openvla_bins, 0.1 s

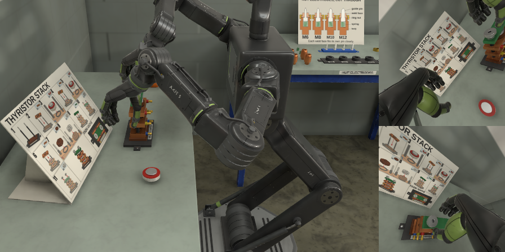R -181 -142 1266, 1 84 54, -93 -20 32, 44, tips 15 17 124, 21 76 126, 4 77 126, -12 77 122, -28 79 109. L -183 -14 1061, -4 89 45, 92 21 -33, 44, tips 15 -18 124, 21 -76 125, 4 -76 125, -12 -77 122, -28 -79 109. Base. Camera 755, 2 -86 -51

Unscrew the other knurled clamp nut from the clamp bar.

128 128 128 128 129 129 117 128 128 128 128 128 128 128 128 128 128 128 128 128 128 128 128 128 128 128 128 128 115 128 128 128 128 128 128 128 128 128 128 128 128 128 128 128 128 128 128
